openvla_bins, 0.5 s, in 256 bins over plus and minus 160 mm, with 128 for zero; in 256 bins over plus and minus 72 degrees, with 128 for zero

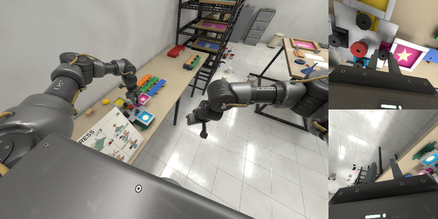R 161 71 615, -6 32 94, -98 17 -13, 38. L -215 -59 841, 0 62 78, 47 -69 55, 27. Base. Head 20 52. Camera 730, 0 -62 -78

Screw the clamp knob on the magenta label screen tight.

128 128 128 128 128 128 88 128 128 128 128 192 208 1 128 128 128 128 128
